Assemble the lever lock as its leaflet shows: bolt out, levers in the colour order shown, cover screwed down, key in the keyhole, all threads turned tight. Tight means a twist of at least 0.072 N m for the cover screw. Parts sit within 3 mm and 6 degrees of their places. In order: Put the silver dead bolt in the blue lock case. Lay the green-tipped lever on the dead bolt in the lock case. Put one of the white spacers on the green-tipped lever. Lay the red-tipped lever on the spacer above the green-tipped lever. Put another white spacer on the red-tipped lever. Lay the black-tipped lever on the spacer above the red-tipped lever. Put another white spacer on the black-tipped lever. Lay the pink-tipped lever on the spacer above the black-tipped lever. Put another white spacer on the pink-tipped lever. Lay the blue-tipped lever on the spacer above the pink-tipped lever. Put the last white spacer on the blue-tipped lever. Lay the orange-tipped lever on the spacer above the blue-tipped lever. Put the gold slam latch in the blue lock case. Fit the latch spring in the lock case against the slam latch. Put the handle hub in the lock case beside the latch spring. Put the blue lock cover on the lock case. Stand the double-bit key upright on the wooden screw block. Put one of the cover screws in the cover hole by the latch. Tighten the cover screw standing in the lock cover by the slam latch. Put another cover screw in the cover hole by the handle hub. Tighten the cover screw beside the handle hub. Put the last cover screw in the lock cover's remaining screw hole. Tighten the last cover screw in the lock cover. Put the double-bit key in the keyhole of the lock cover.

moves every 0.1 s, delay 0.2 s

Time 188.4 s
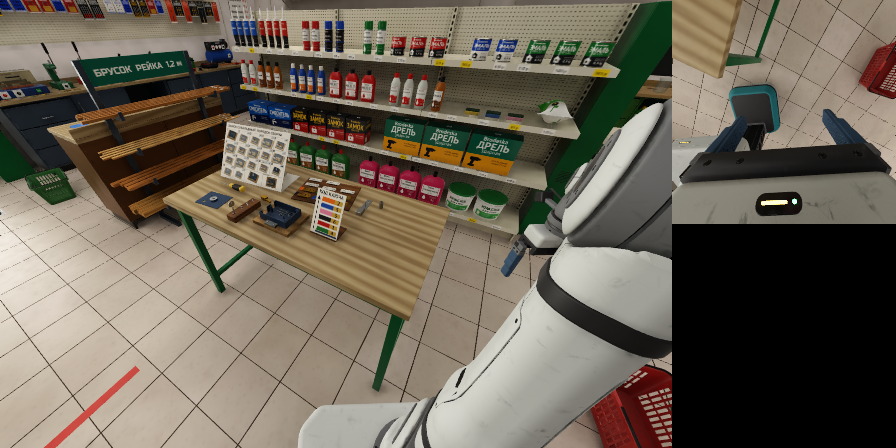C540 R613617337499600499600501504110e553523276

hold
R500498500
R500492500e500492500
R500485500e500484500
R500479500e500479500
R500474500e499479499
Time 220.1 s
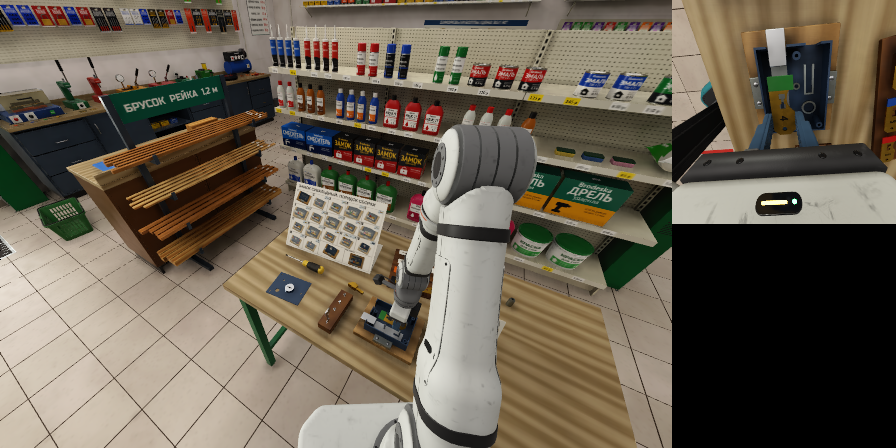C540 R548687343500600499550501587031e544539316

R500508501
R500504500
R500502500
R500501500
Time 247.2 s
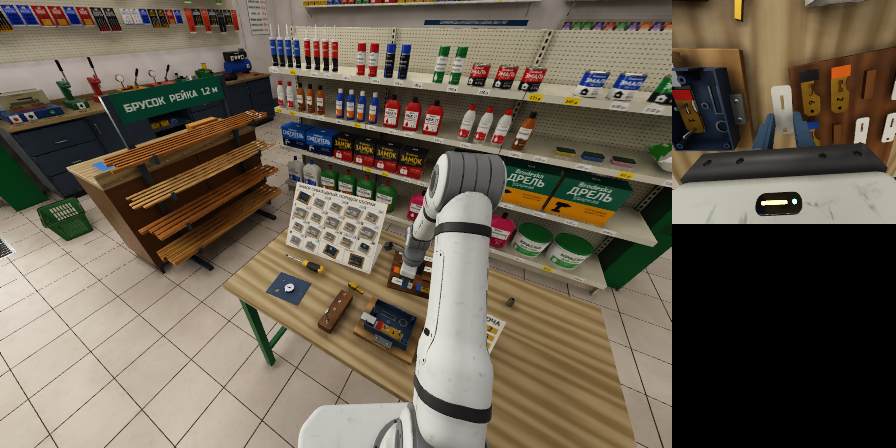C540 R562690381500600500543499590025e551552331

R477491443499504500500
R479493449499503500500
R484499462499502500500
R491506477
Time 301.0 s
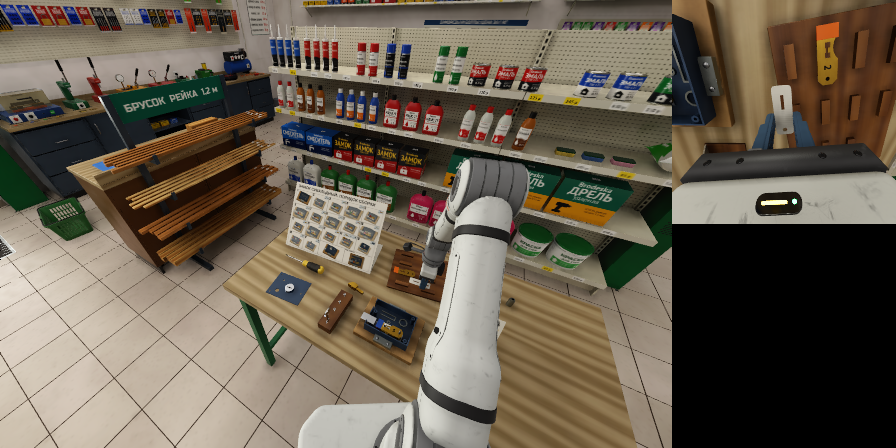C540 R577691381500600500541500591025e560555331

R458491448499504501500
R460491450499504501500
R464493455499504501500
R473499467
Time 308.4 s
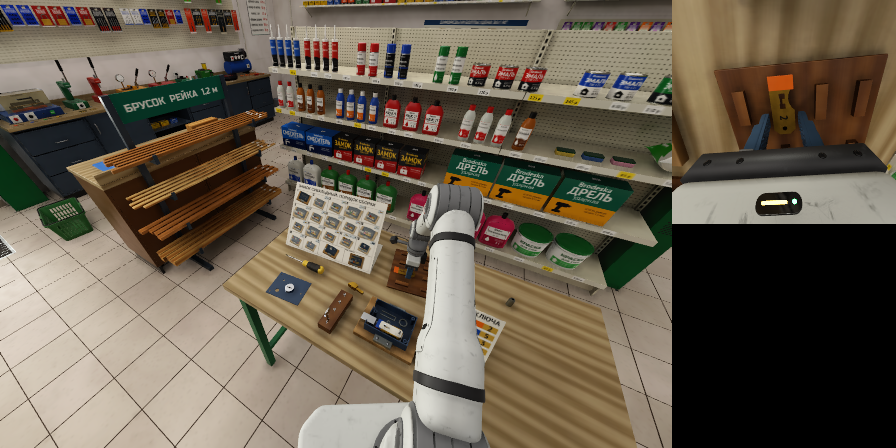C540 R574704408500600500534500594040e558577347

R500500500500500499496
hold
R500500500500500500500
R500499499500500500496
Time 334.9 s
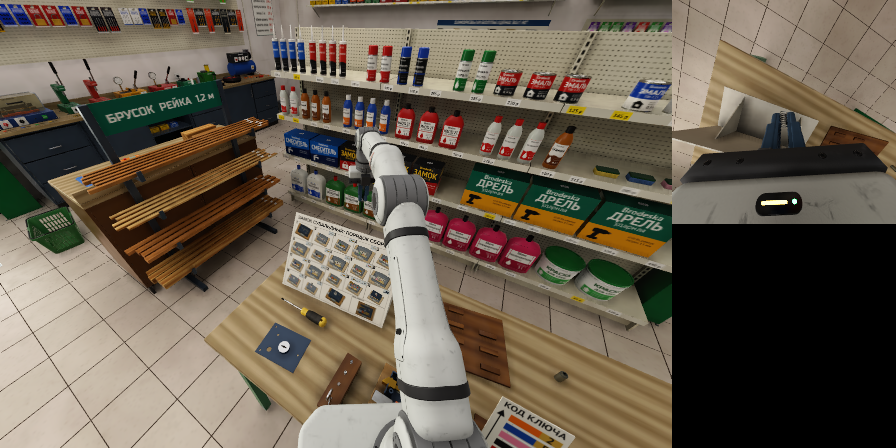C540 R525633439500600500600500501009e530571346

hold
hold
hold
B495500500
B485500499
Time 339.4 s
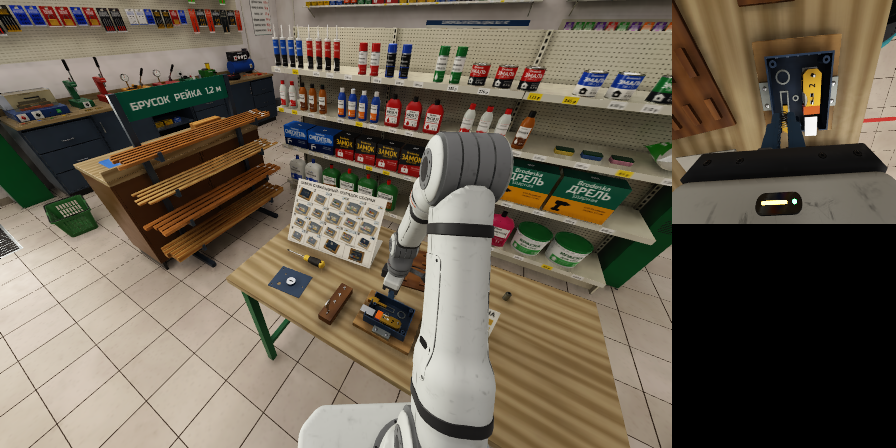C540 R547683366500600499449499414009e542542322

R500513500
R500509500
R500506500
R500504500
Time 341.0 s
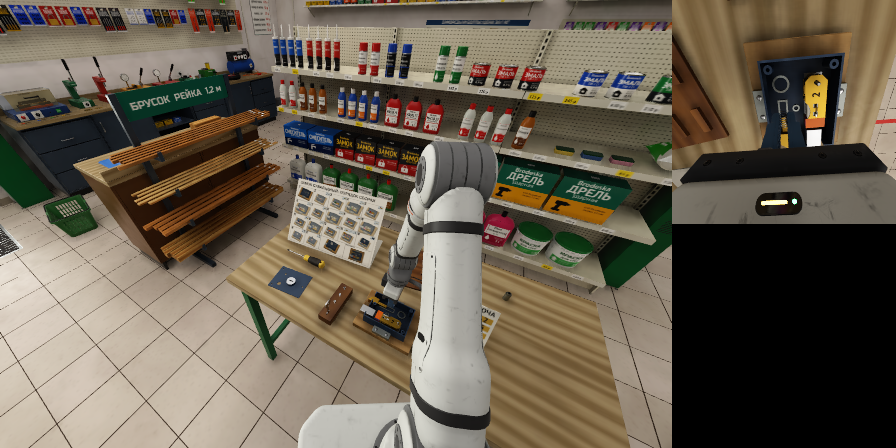C540 R548692365500600499449499414009e543548328

R500516500
R500516500
R500513500
R500508500
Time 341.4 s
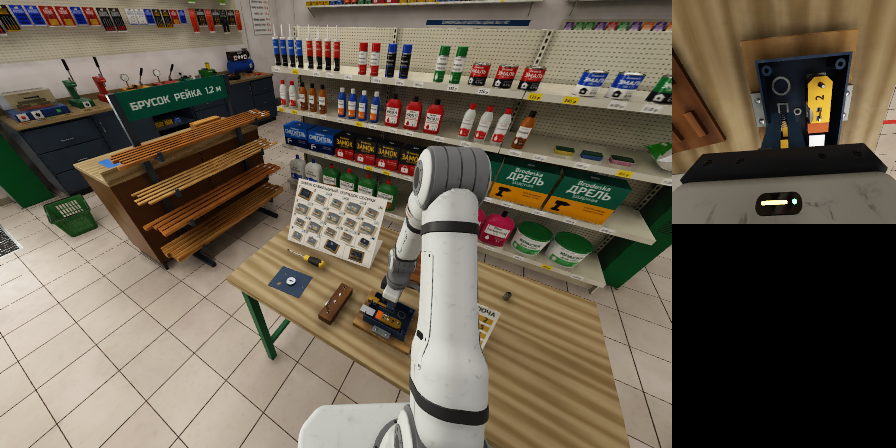C540 R548697365500600499449499414009e543551331

R500506500
R500505500
R500505500
hold
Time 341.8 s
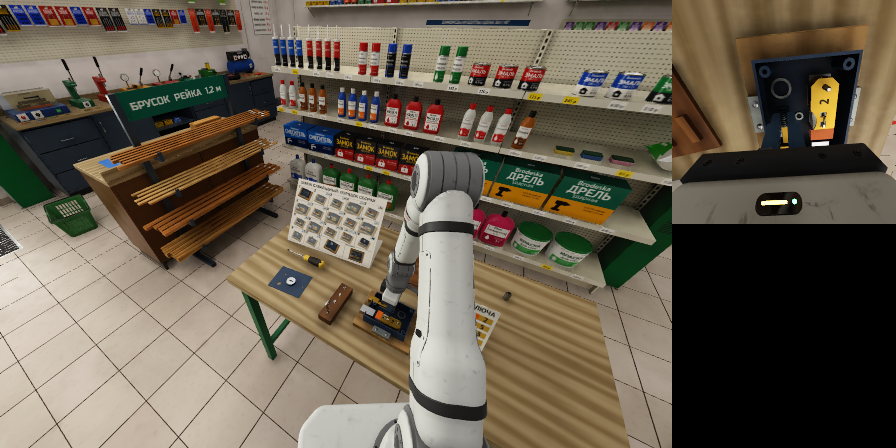C540 R548701365500600499449499414009e544554334

R500501500
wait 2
R500500499499500500507
hold
R500500500500500500500
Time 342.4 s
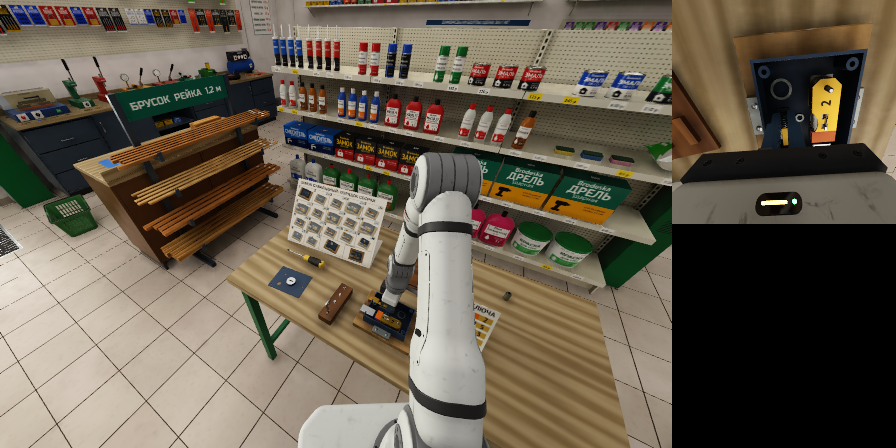C540 R548702365500600499449499414009e544555335

hold
hold
hold
R500488500
R501476500
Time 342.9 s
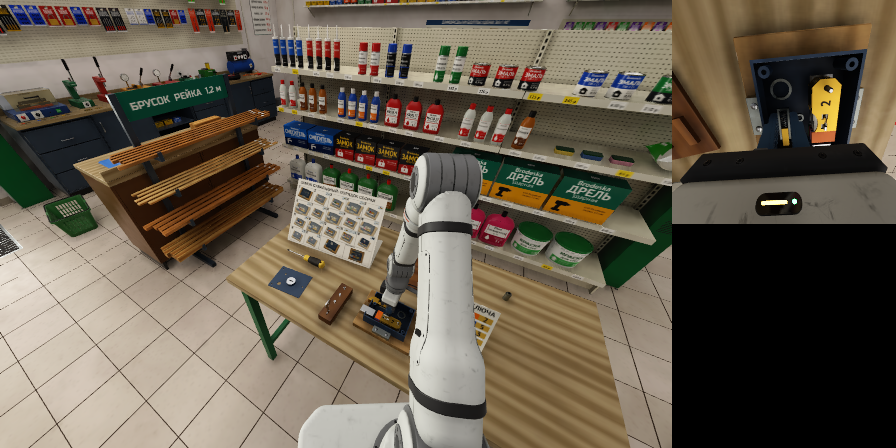C540 R548702365500600498449499414016e544555335

R507469502
R516470505500500500506
R535481512500501500500
R552494517500501500508
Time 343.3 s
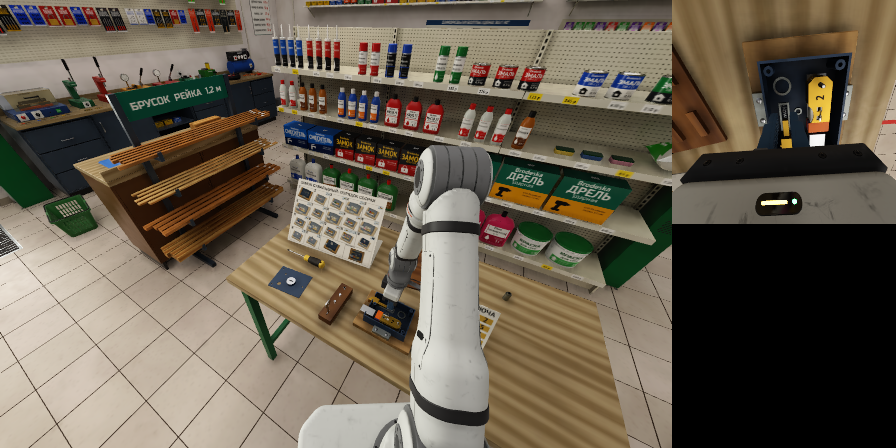C540 R549694366500600499449499414016e544550330

R560500520500501500500
R561500521500501499505
R561499519500501499500
R562500518500501500503
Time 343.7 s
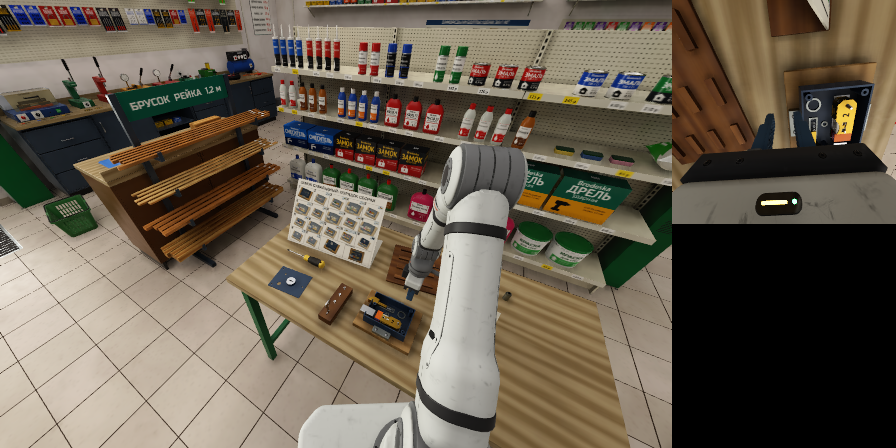C540 R568689372500600499448499414026e555550327

R563500515
R563500511501502499500
R563499507
R563499504
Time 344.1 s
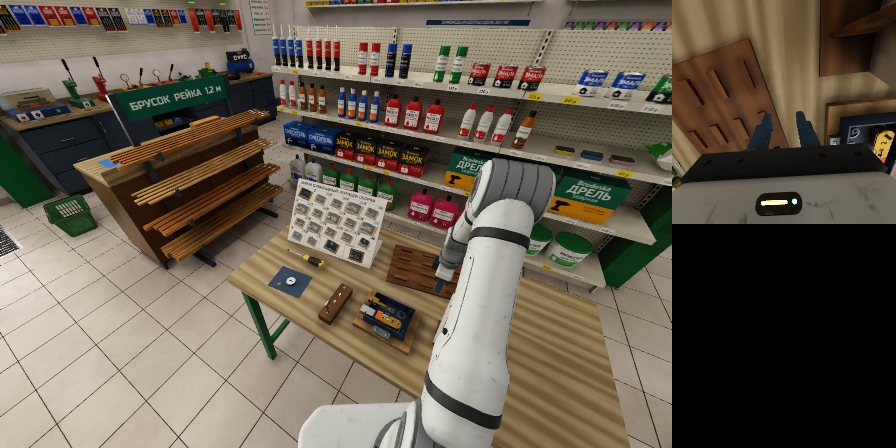C540 R595689380499600499447499415034e569557329

R563500500500501500500
R563500497500502500500
R564500494
R563500493501501499500
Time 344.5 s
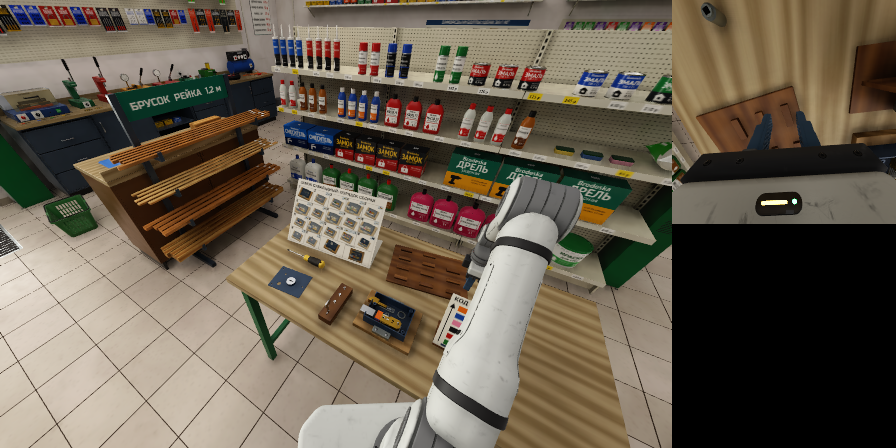C540 R622689382499600499445499416034e584565328

R559500494
R552500495500501499500
R538504496
R523509497
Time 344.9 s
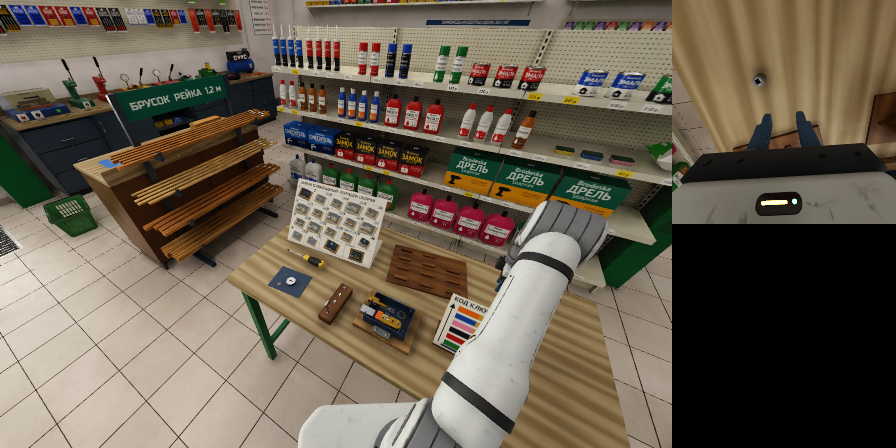C540 R649689380499600500444500417034e597575325

R510510499
R503509500
R500506500
R499504500
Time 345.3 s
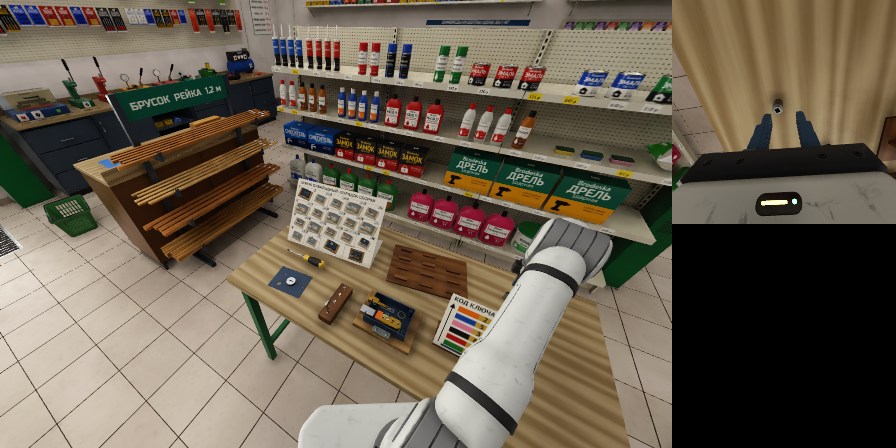C540 R660692378500600500443500417034e603584324

hold
R500501500
hold
hold
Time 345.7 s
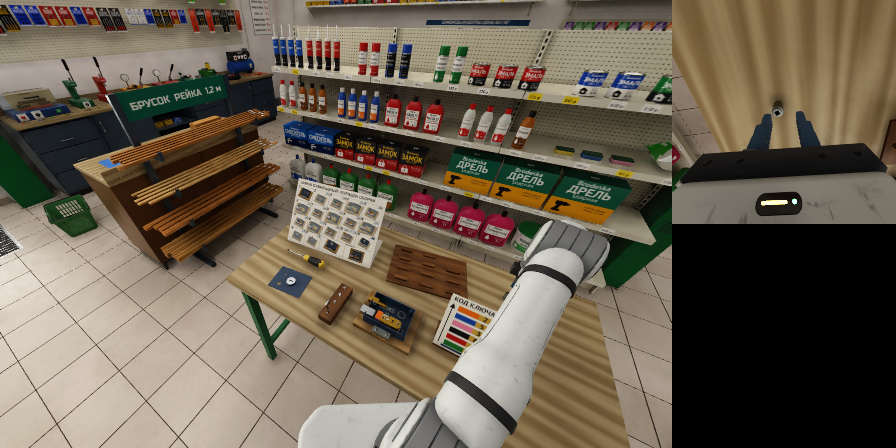C540 R660694378500600500443500418034e603585325

hold
R502507505500502500500
R504514509500503500500
R503519508
R501519503
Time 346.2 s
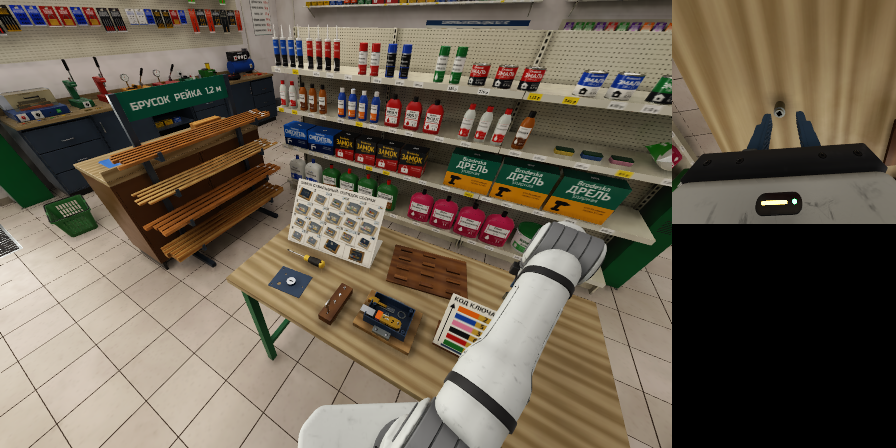C540 R661696380500600500442500419034e604586325

R500516500
R500512500
R500507501
hold
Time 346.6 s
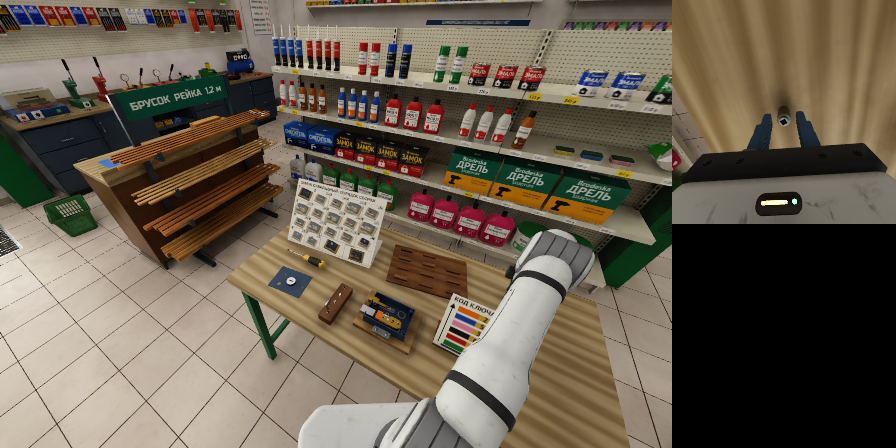C540 R662703381500600500441500419034e605594327

R500500500
R500500500500500500466
hold
hold
hold
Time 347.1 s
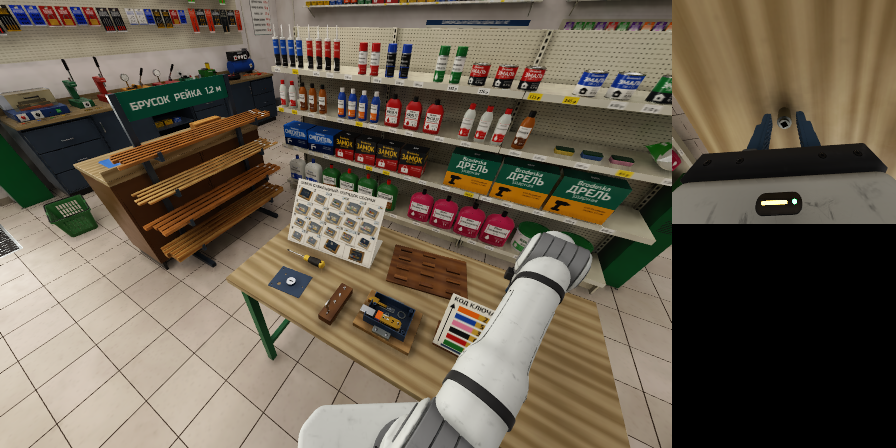C540 R662705381500600500441500419034e605595327

hold
hold
hold
hold
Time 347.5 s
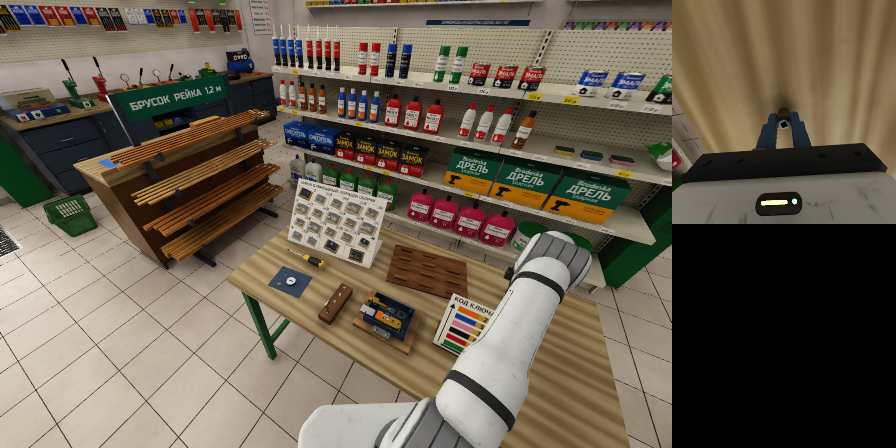C540 R662705381500600500441500419019e605595327

R498486499
R494472498
R483460496
R470456495500499500500
R455460496500494500500
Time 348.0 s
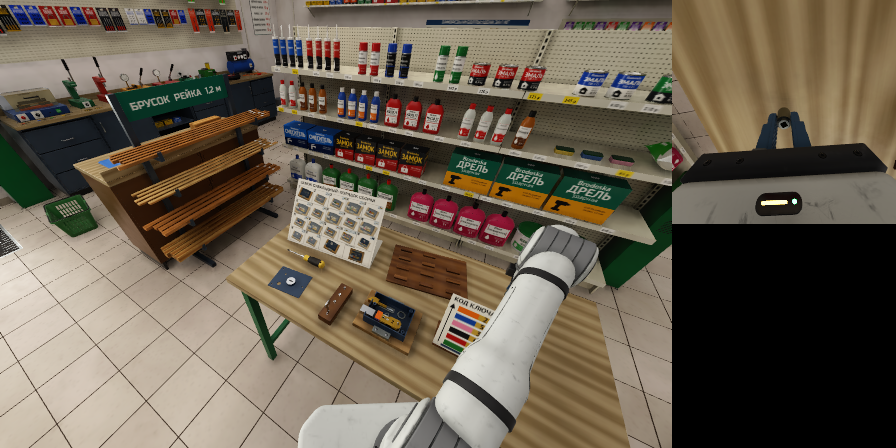C540 R660697381500600500441500419019e604590327

R444470497500487501500
R437484501499481501500
R434494503499478501500
R433499503499476501500
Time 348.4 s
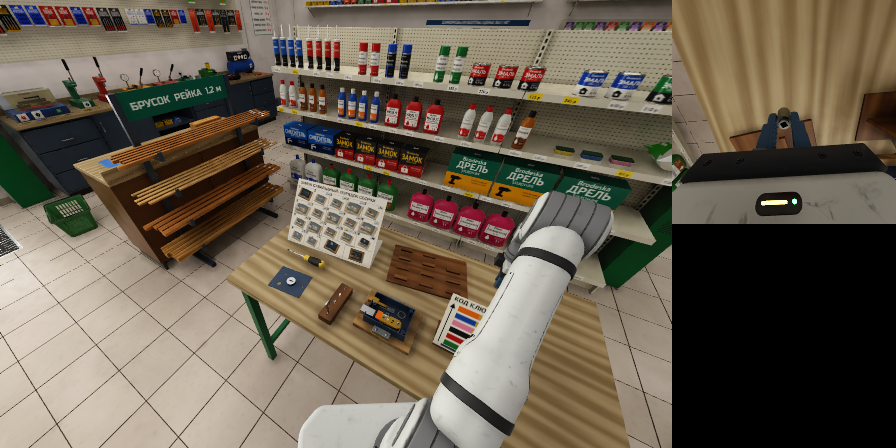C540 R640682380500600501452501412019e593568324

R433498500499475500500
R434498495500475500500
R434498491500474501500
R436498485499473501500
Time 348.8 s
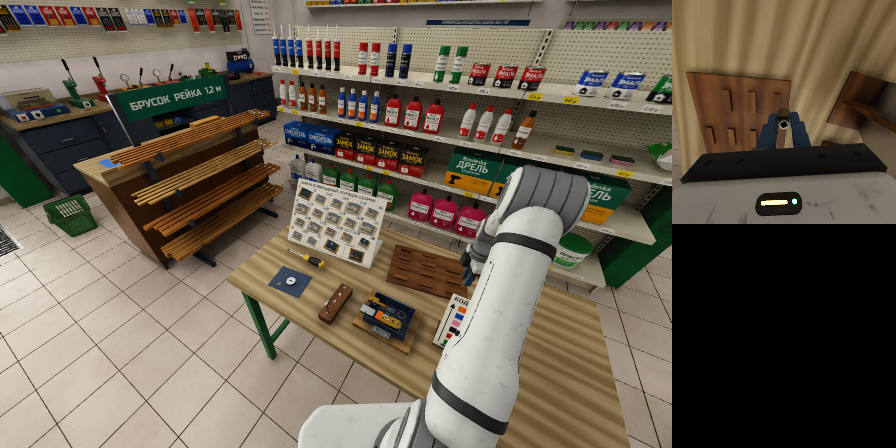C540 R611681380501600500487500401019e578557325

R437498480499473501500
R438498475499473501500
R440498472499474501500
R445499472500477501500
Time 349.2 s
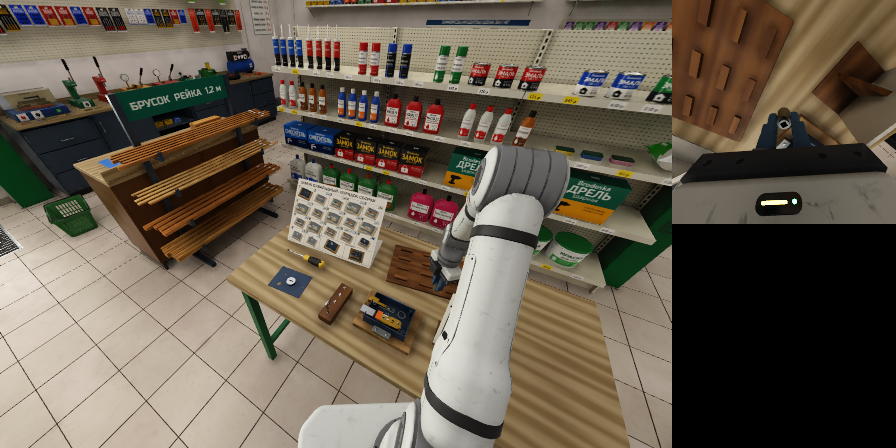C540 R583681373500600499526499404019e563548323

R451500475500481501500
R464504482499488501500
R478508490
R490514496
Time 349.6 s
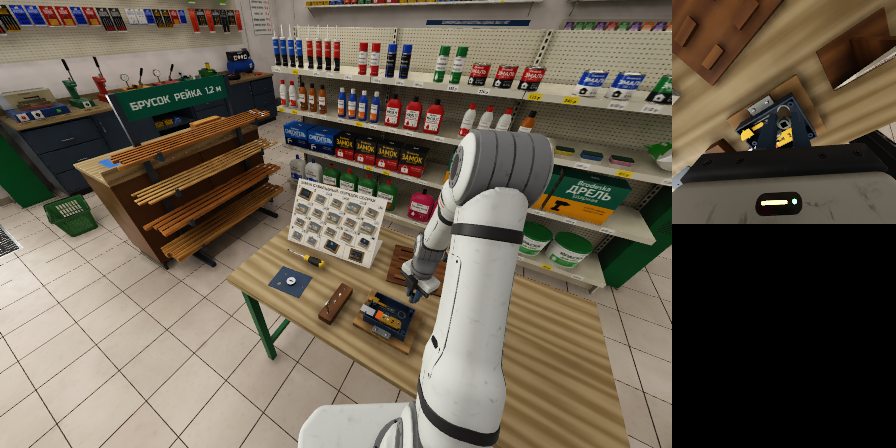C540 R561680362500600499555499417019e551541318

R498516499
R500513500
R500509500
R500506500
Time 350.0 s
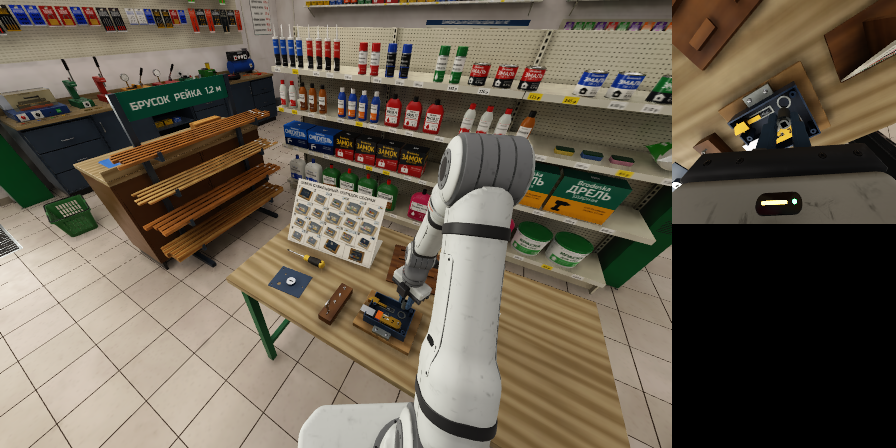C540 R557686360499600498557499418019e549543321

R500504500
hold
R500500500
hold
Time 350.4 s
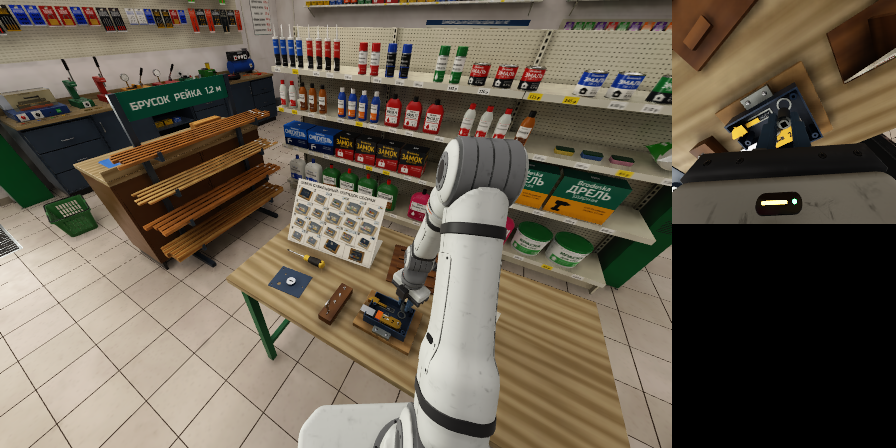C540 R557689360499600498557499418019e549545323

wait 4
R500509499
R500517499501500500500
R500519500
R500516500
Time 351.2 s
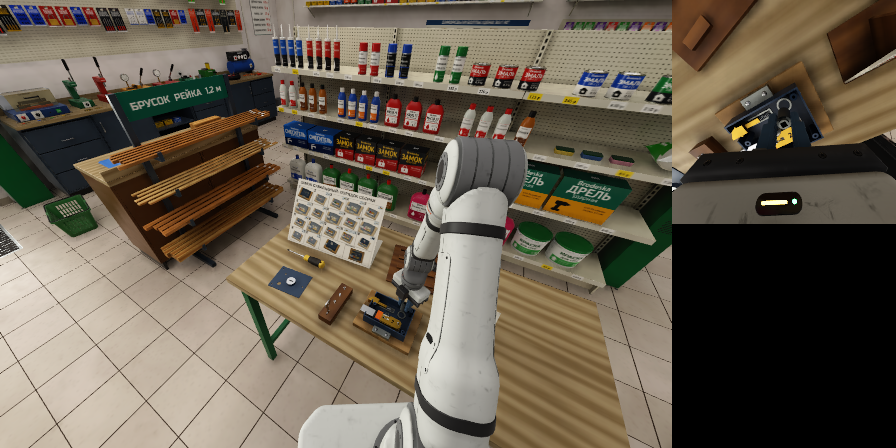C540 R557690360499600498557499418019e549546325

R500511500
R500507500
R500504500
R500503500
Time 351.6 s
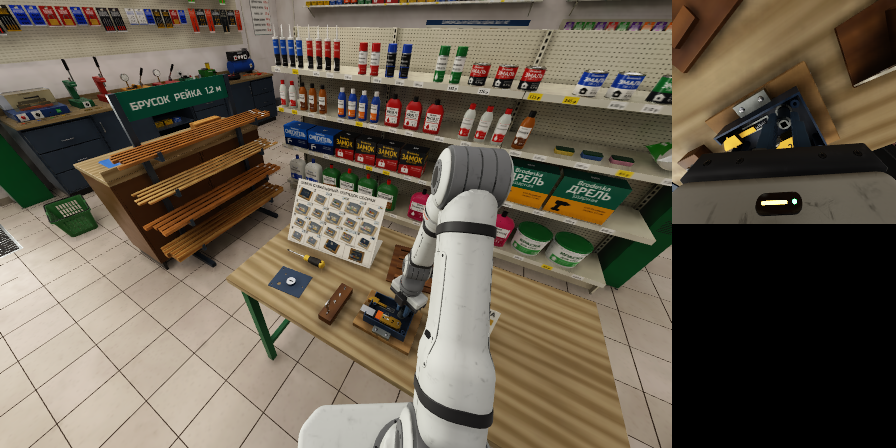C540 R557697360499600499557500418019e550551329

R500502500
hold
hold
R500501500500500500510
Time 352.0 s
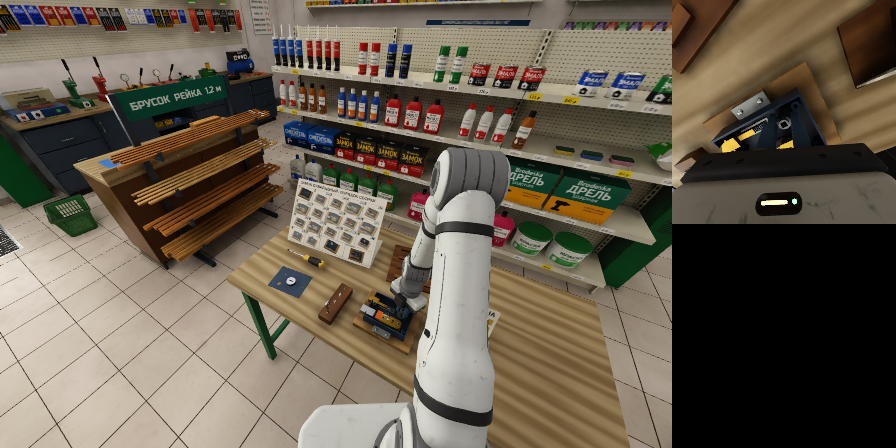C540 R557699360499600499557500418019e550552331

R500501500500500500506
hold
hold
hold
hold
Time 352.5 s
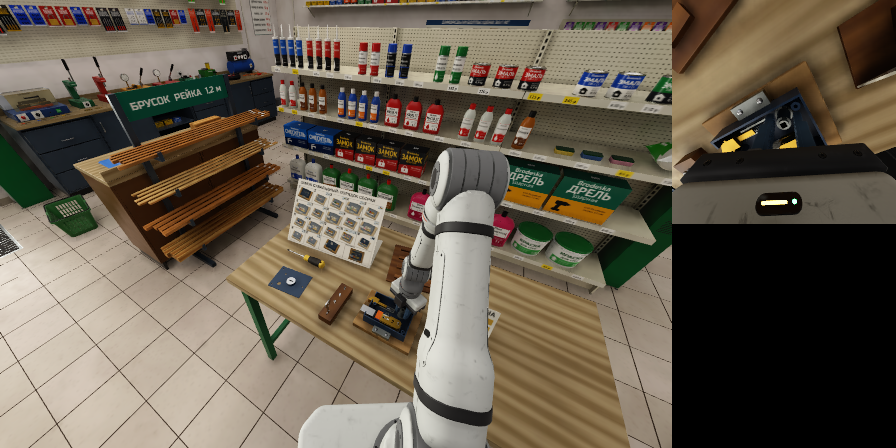C540 R557699360499600499557500418025e550552331

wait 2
R500487500
R498476501500500500504
R484476505
R467483511500500500511
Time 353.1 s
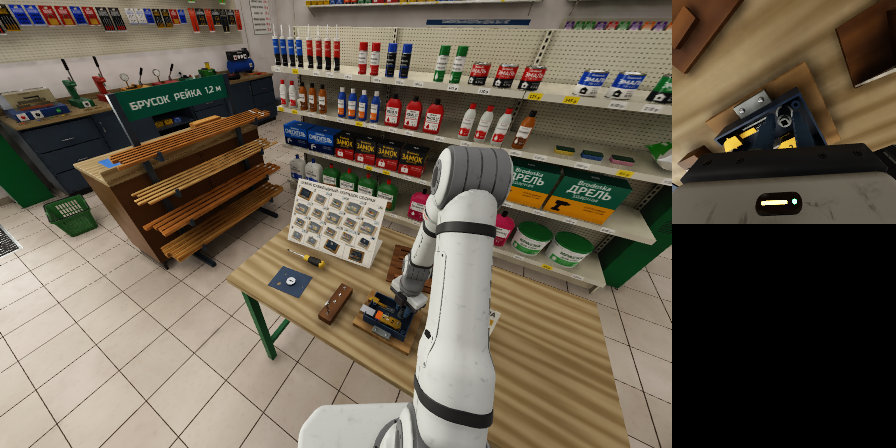C540 R557695360499600499557500418025e550551329

R452493518
R443500521500499500507
R439502523
R438503523500500500505
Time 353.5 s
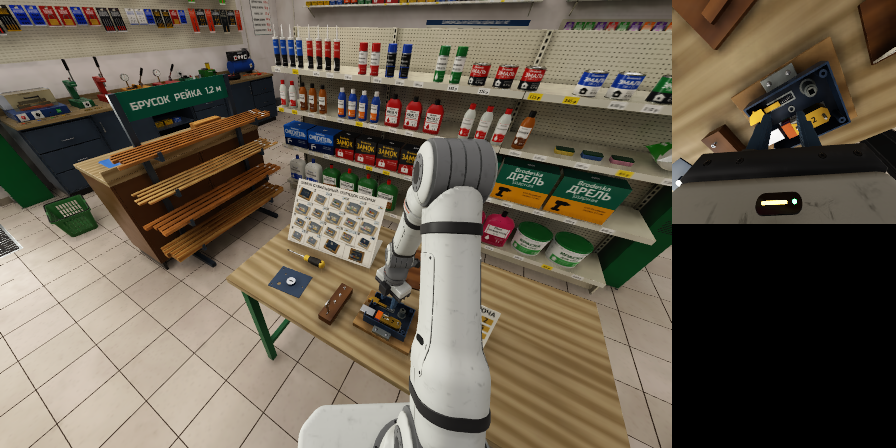C540 R541690366500600499557500418040e541546326

R438503523500500501500
R438503523500499501503
R438503523
R438503523
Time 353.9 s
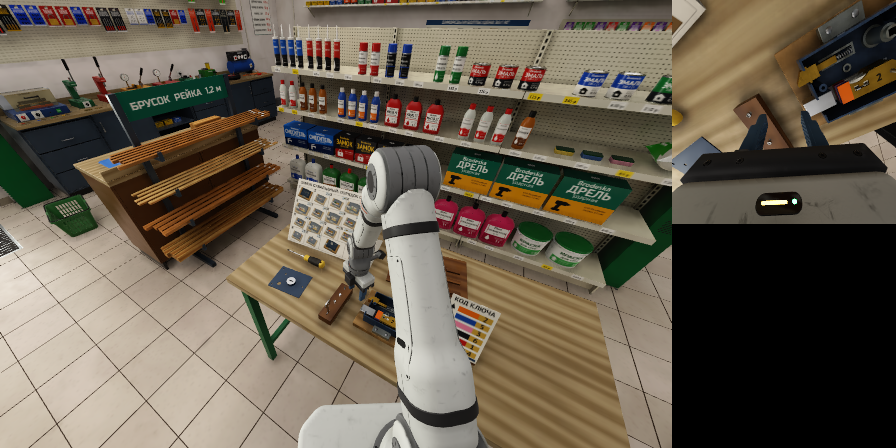C540 R515691375500600499558499418051e524551330

R438503523
R439503523
R439503523501499501500
R439502523
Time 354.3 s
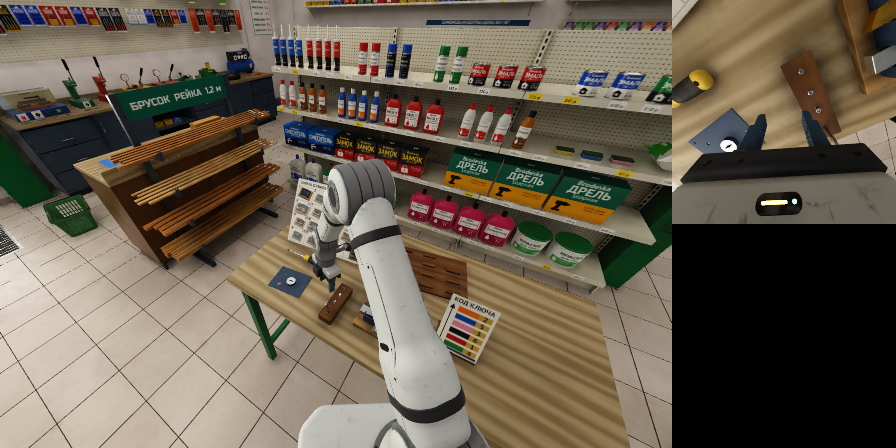C540 R488692385501600499558499418051e509558332

R442502521
R449503519
R463507514
R478510509
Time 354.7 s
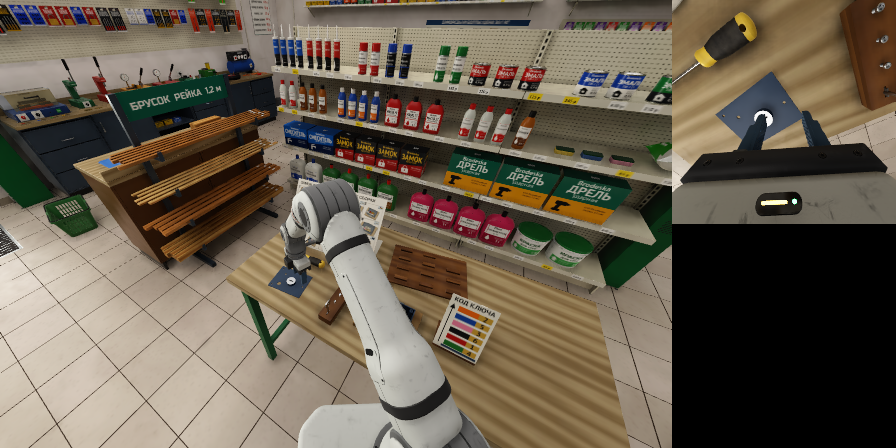C540 R463693395501600500559499419051e496569335

R491511504
R497509501
R500506500
R500503500
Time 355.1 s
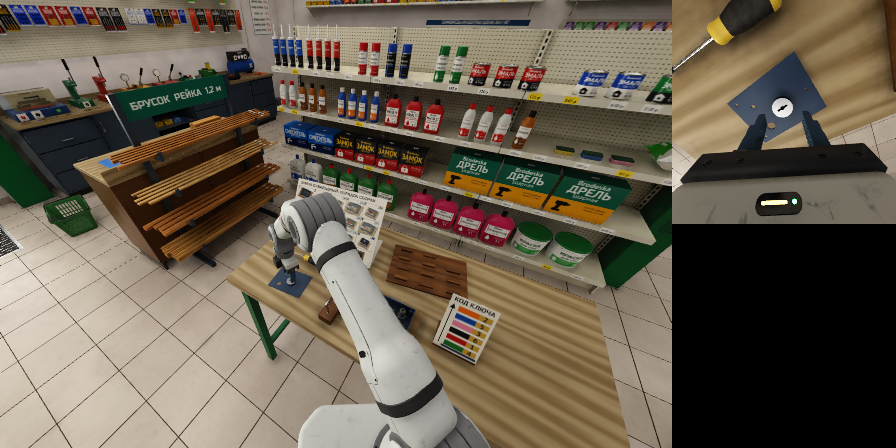C540 R454697398500600500559500419051e490578337

hold
R500501500
hold
hold
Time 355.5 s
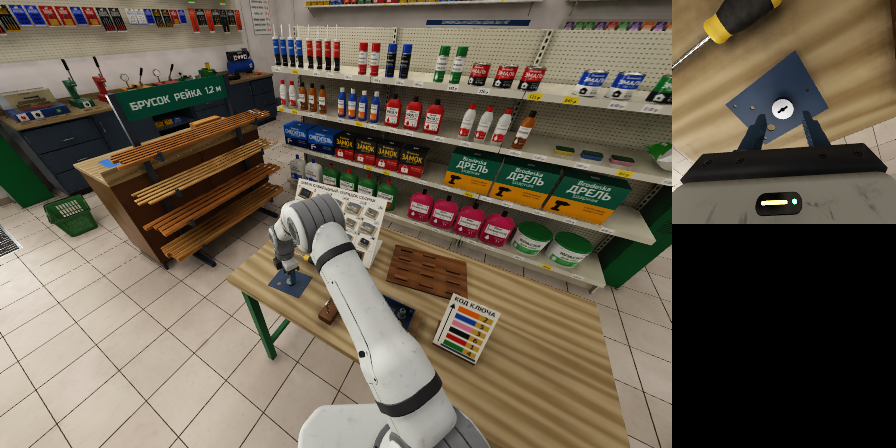C540 R454699398500600500559500419051e489579337

hold
R501510501
R501520503
R501522503
R500516501
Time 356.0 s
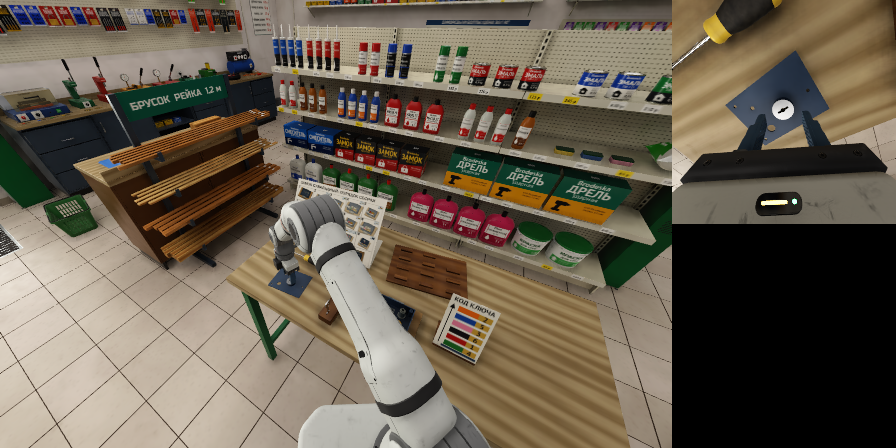C540 R454700398500600500559500419051e489580338

R500508499
R500503499
R500501500
hold
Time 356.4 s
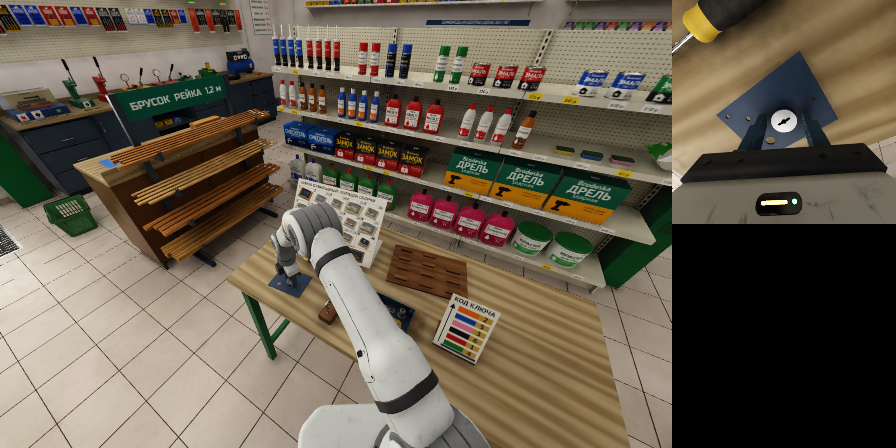C540 R454708399500600500559500419051e488585340

R500500500500500500460
R500500500500500500460
R500500500500500500460
R500499500500500500460
R500499499500500500460
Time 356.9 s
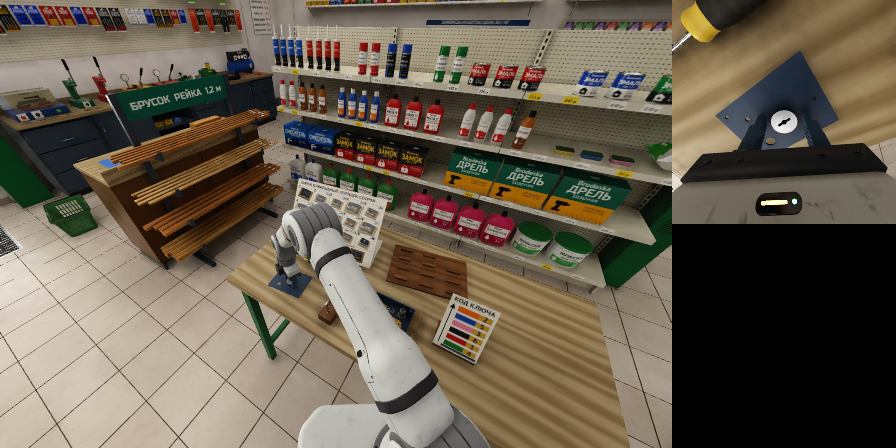C540 R454708399500600500559500419050e488586340

hold
hold
R500499500
hold
hold
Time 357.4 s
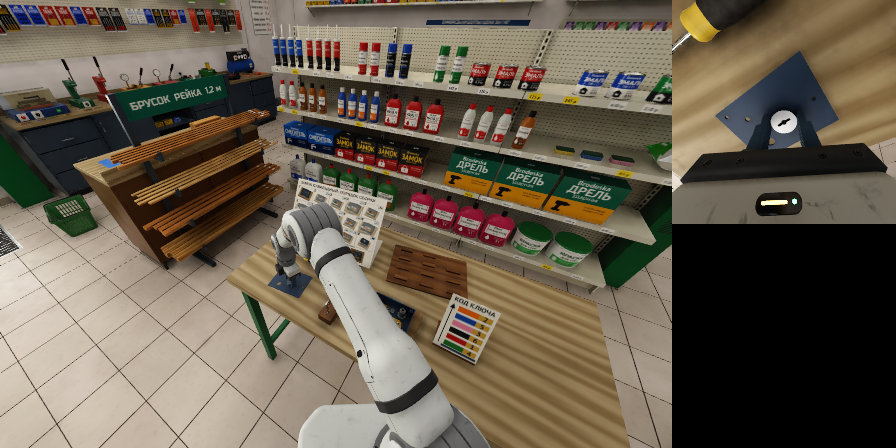C540 R454708399500600500559500419036e488586340

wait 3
R500498500
hold
hold
R500487500
R502476499500497500500
R514472493500486500500
R528476487500474500500
R540482483500463500500
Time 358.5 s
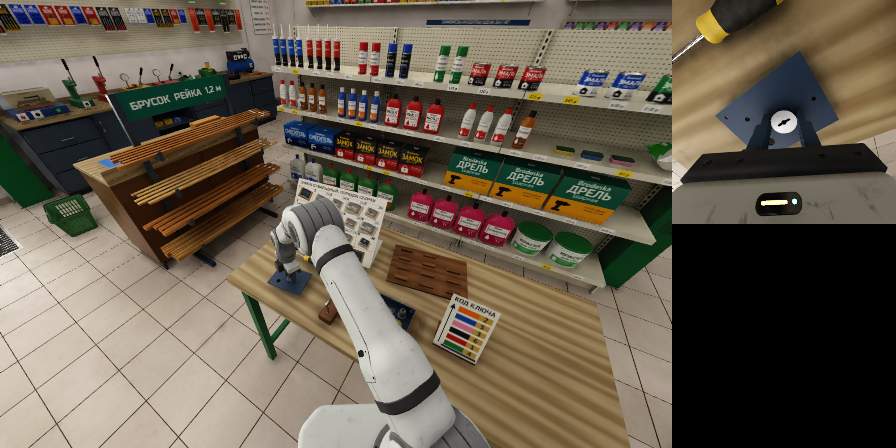C540 R455702398500600500562500422036e489582338

R548486480500455499500
R551488478500452499500
R550489478500452499500
R550489479500452499500
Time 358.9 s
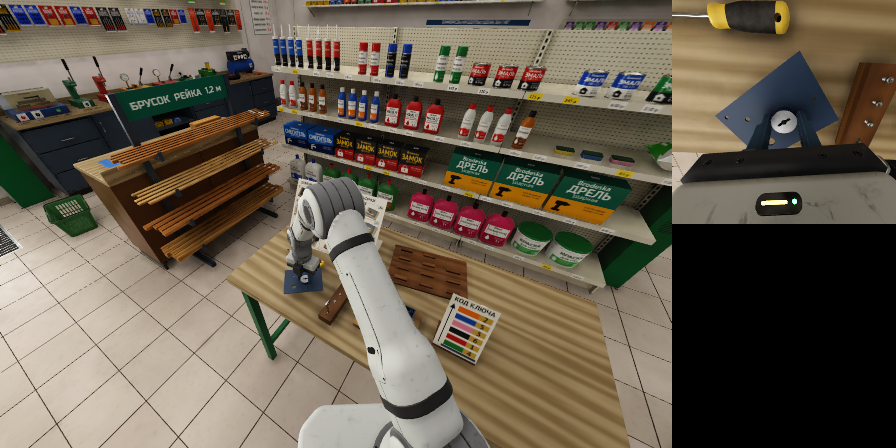C540 R473695391500600500595500469036e498568335

R549489479500451499500
R548489479499451500500
R547490480499452500500
R547490480500452499500
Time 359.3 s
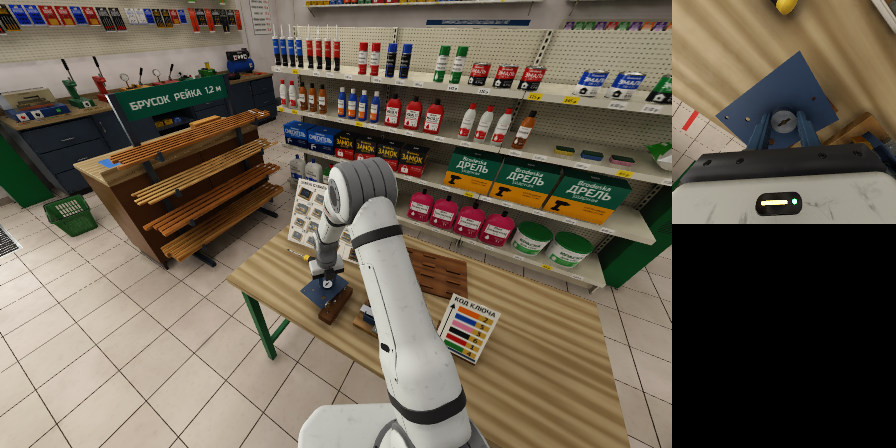C540 R494691382500600500591500540036e510557332

R546490480500452499500
R545490480500451500500
R544490481500451500500
R544490482500452499500
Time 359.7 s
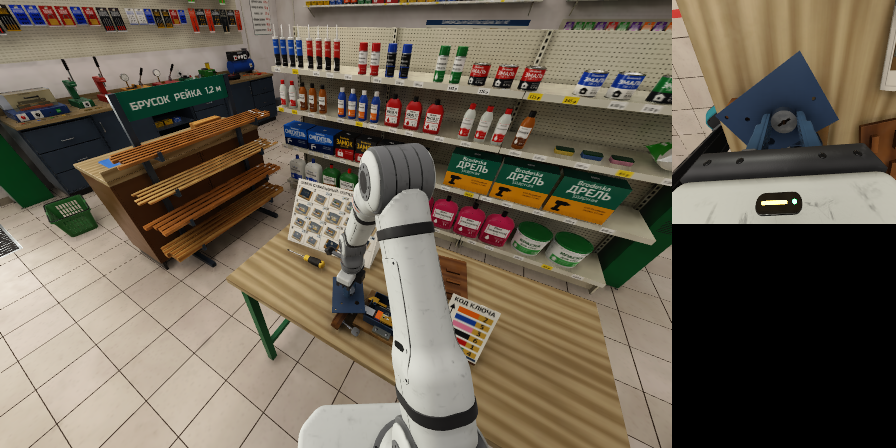C540 R514687373500600499542501591036e521549328

R544490481499453499500
R542490482499458500500
R539492484500467500500
R529498487500481499500
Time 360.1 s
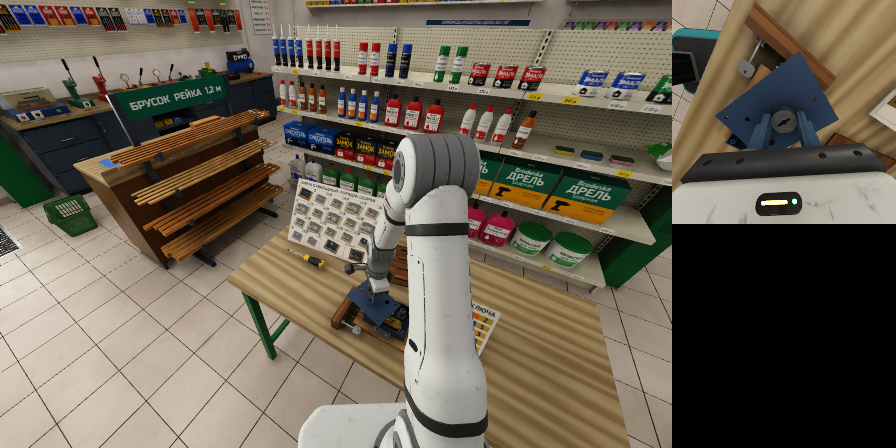C540 R533684365500600499473501596036e533543323

R519505492
R509511497
R503514500
R500512500
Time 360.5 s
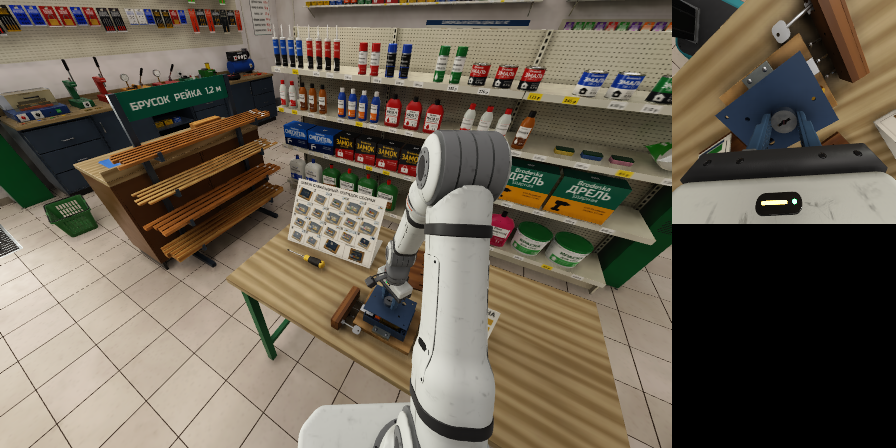C540 R544685360500600499451501587036e540541320

R500508500
R500504499
R500502499
R500501500
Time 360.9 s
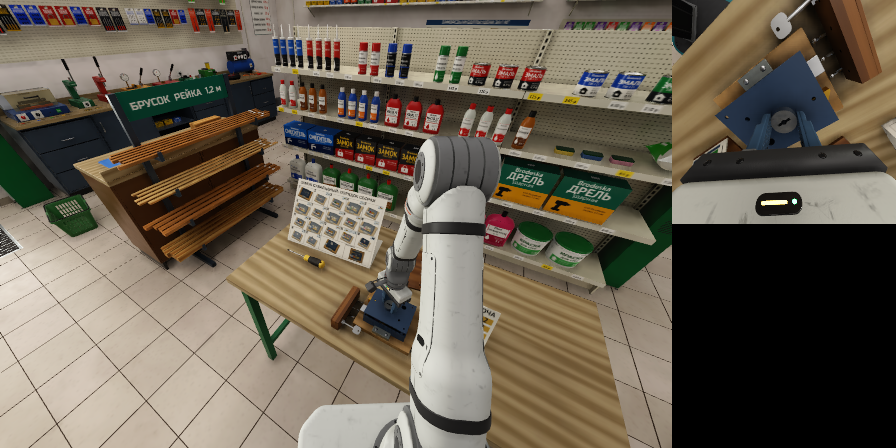C540 R545690360500600499451501587036e541545325

hold
hold
hold
hold
hold
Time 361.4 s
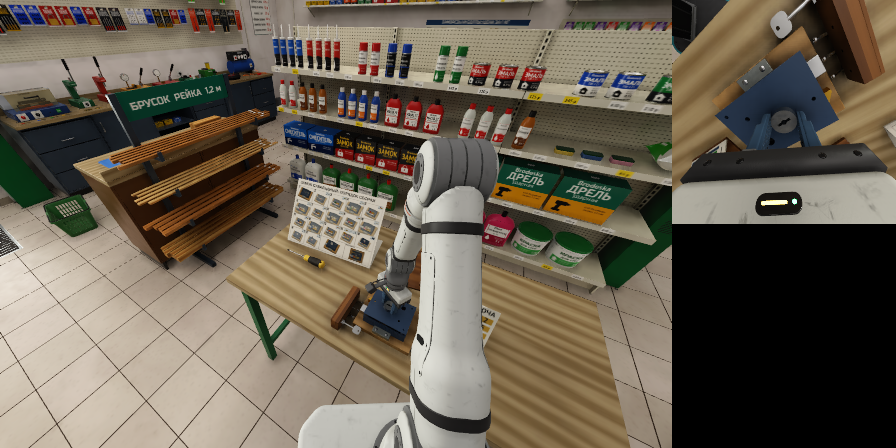C540 R545691360500600499451501587036e541546326

hold
R500501500
R500504500
R500504500
R500503500
R500502499
